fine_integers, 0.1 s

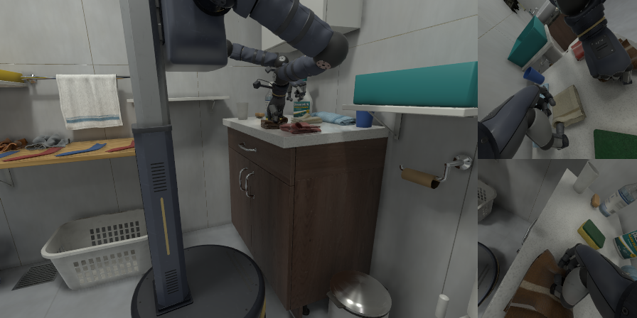R 410 100 861, -4 -18 -98, 26 95 -18, 1, tips 17 36 104, 18 59 106, 7 45 63, -10 43 56, -22 42 51. L 578 168 962, 11 0 -99, -8 100 0, 24, tips 17 -20 106, 16 -75 108, 6 -43 74, -10 -40 66, -22 -39 59. Base. Camera -162 -812 1000, 38 89 -26, 91 -41 -3
40976,9983,86141,-4177,-30839,2878,108,1727,3589,10421,1837,5920,10646,659,4474,6250,-1009,4272,5594,-2179,4188,5107,57828,16831,96179,-1208,30312,9,2429,1684,-1965,10645,1628,-7460,10769,636,-4328,7445,-990,-4005,6576,-2172,-3935,5908,0,0,0

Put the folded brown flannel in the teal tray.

40966,9668,85728,-4172,-30808,2944,0,1848,4376,10123,2006,4968,10237,659,4474,6239,-1058,4230,5630,-2114,4115,5132,57883,16798,96156,-1208,30316,15,2478,1653,-1958,10721,1590,-7488,10757,637,-4329,7456,-993,-3996,6576,-2130,-3943,5872,0,0,-1
